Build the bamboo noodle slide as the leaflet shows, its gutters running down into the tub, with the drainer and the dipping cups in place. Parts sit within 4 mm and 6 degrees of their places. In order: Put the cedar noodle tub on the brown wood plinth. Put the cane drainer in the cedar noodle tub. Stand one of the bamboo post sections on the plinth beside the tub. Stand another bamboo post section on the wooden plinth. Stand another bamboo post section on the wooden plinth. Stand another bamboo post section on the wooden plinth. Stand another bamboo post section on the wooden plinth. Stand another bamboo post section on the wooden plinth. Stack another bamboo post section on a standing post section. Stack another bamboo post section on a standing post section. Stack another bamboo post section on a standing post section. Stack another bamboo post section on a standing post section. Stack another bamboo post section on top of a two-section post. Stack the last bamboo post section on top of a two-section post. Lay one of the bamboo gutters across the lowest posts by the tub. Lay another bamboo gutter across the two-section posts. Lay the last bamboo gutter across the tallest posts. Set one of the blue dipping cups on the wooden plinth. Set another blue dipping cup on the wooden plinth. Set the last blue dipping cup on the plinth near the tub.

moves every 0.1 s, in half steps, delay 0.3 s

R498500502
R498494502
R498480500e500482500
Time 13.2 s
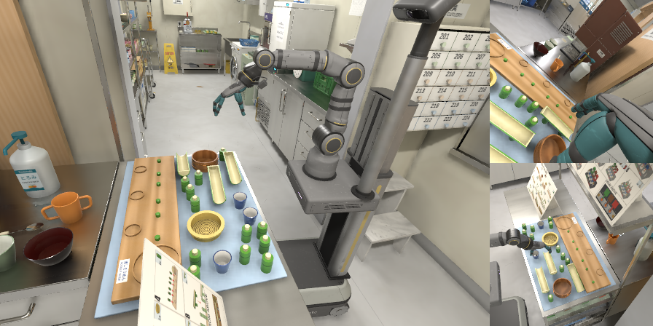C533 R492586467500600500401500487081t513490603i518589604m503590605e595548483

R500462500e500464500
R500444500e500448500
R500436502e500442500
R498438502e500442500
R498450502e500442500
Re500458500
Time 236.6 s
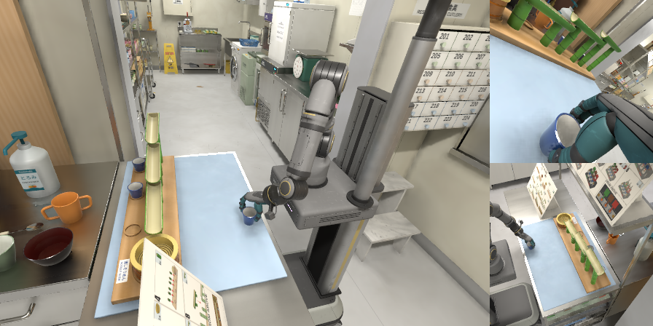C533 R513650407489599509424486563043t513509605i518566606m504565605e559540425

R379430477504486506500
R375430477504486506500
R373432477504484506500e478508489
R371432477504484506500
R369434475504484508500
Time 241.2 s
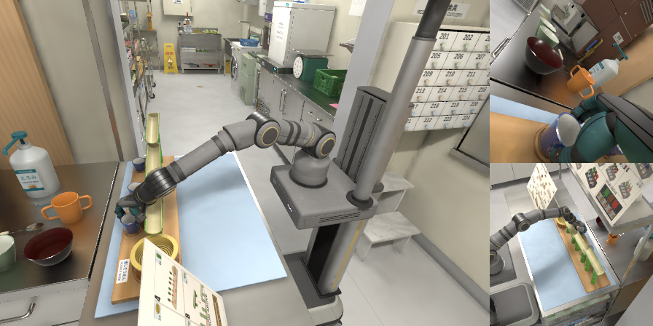C533 R422646389491599505406490533041t513511604i517566605m503564605e517578418

hold
R500502502t500506500i500497500m500497500
Rt500499500i500500501m500500501
Ri500501500m500501500
Rt500499500i500502500m500502500
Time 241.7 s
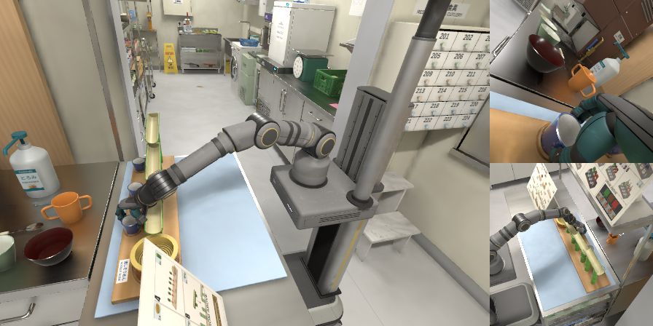C533 R422647389491599505406490533041t513511604i517565605m503564605e517578418

Rt500498500i500502499m500503499
Rt500497500i500503500m500503500
Rt500492500i500508500m500510500
Rt500495500
hold
hold
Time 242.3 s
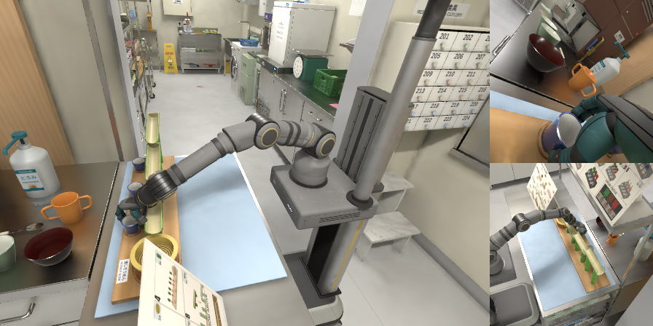C533 R422647389491599505406490533047t513508604i517568605m503567605e517579418

R500492500500500498500
R496482500498500494500
R496470500
R494462502498500494500
R494452500500500498500
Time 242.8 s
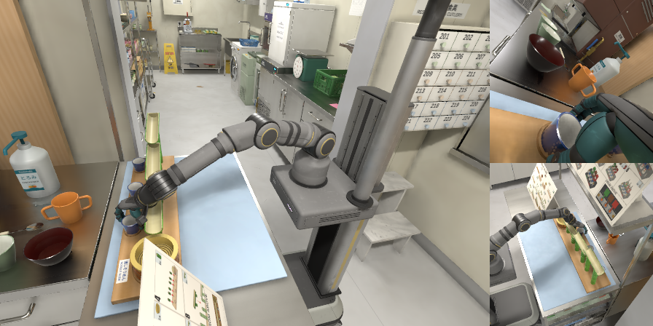C533 R422647389491599505406490533060t513503604i518575605m503576605e517579418

R492440500502500504500e508484498
R492426500504500510500e514474495
R496412498503500514500e522460493
R504404500505500518500
R512402502507500522500
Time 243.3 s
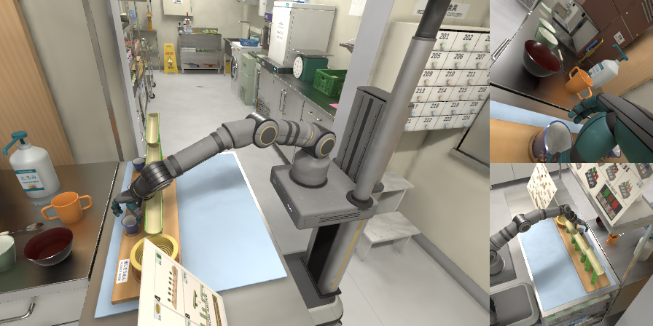C533 R421640388493600505406492533060t513503604i518575605m503576605e516578420

R522408505509500526500
R528418507509500526500
R528438509507500522500
R518462507
hold
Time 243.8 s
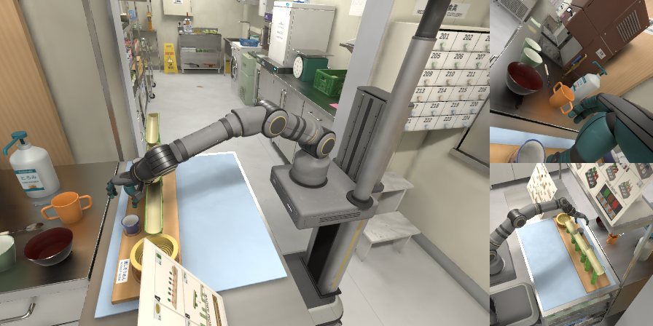C533 R422621388479597509408477532060t513503604i518575605m503576605e524565418

R502492502
hold
hold
hold
R514488505
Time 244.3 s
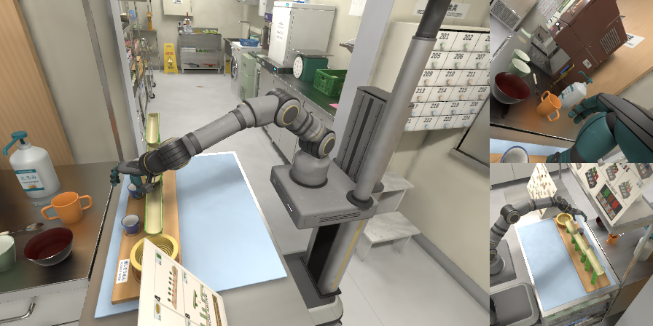C533 R425615389471595511410469532060t513503604i518575605m503576605e528560418

R532476509
R559468516
R585470524
R609476533
R625482537
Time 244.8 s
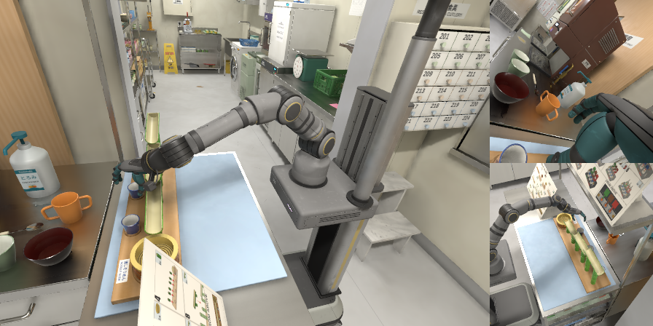C533 R427613390471595511410469531060t513503604i518575605m503576605e530558419

R636486540
R640490540
R640494540
R638498540
R631500537502500498500
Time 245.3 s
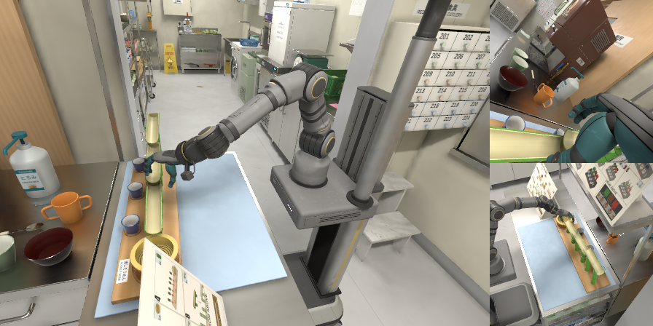C533 R449608396471595511410469531060t513503604i518575605m503576605e545544426

R619504535
R597506528
R573510523
R545508514
R524506509
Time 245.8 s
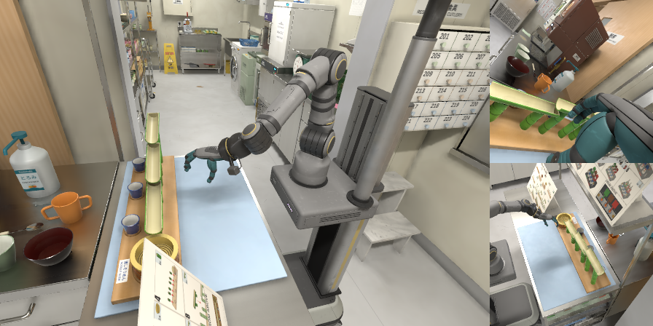C533 R475608402471595511410469531060t513503604i518575605m503576605e561535440

hold
hold
hold
hold
hold
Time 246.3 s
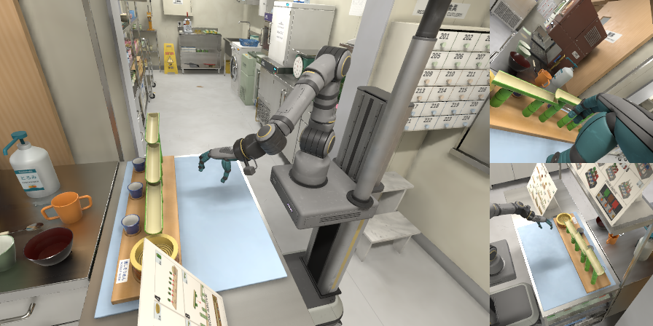C533 R483609405471595512410469531060t513503604i518575605m503576605e566534445

hold
hold
R498500500
hold
hold
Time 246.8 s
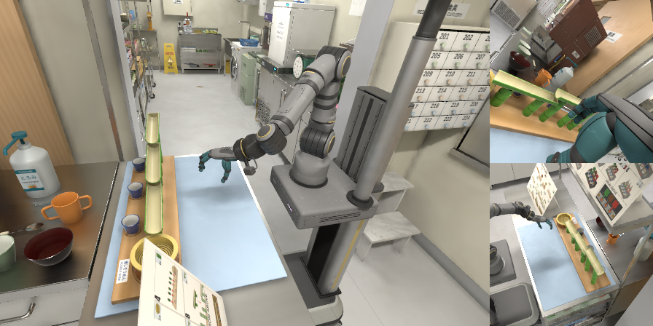C533 R483609405471595512410469531060t513503604i518575605m503576605e565534445

hold
hold
hold
hold
hold
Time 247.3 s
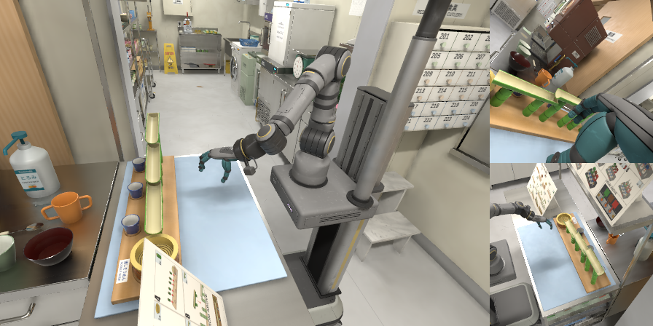C533 R483609405471595512410469531060t513503604i518575605m503576605e565534445

done
